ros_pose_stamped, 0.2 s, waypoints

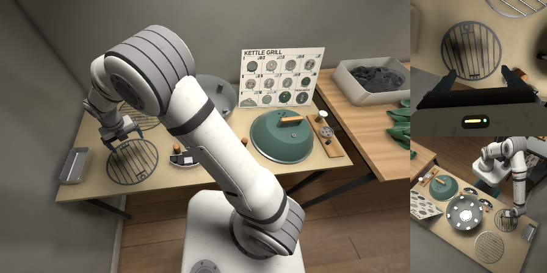R 341 494 878, 0 0 -100, 64 -77 0, 106. Camera -7 155 1490, 54 3 -84, 6 -100 0
pose: {position: {x: 0.3411, y: 0.4945, z: 0.8781}, orientation: {x: 0.940, y: 0.342, z: 0.001, w: 0.000}}
gripper: {position: 0.1059}

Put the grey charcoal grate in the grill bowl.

pose: {position: {x: 0.3278, y: 0.5135, z: 0.8423}, orientation: {x: 0.945, y: 0.326, z: 0.001, w: -0.001}}
